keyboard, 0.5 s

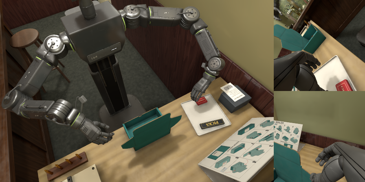R -183 669 290, 54 80 27, 51 -7 -86, 26, tips 13 20 105, 18 59 105, 3 59 105, -10 59 102, -23 61 91. L 263 873 576, 8 98 -17, 86 2 51, 68, tips 13 1 105, 18 -79 105, 3 -79 105, -11 -80 102, -23 -81 89. Base. Camera 1818, -8 81 58, 99 10 0

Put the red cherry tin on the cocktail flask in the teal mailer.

R> x1 L> d16 f3 w6 e4 l1 x1
